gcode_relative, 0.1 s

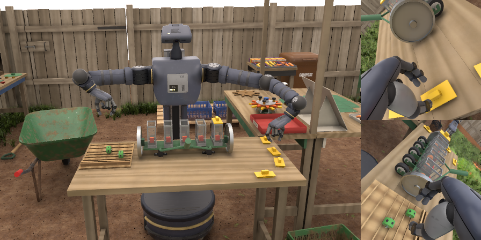R 422 -399 225, 0 0 -100, 3 100 0, 42, tips 15 18 124, 24 75 125, 6 75 125, -10 40 66, -21 39 60. L 515 471 73, 0 0 -100, -3 100 0, 34, tips 15 -22 125, 24 -71 125, 6 -71 126, -10 -40 66, -21 -39 60. Base. Camera 2091 -179 750, -94 9 -33, 10 99 -1

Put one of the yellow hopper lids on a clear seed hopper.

T1 G91 G1 X0.0 Y0.0 Z0.0 A0.0 B0.0 C0.0 S41.5
T2 G91 G1 X-0.1 Y0.1 Z-2.6 A0.0 B0.0 C0.0 S26.6
T2 M100 (thumb) -0.1 -7.3 0.0
T2 M100 (index) 0.6 4.6 -0.6
T2 M100 (middle) 0.0 5.2 0.0
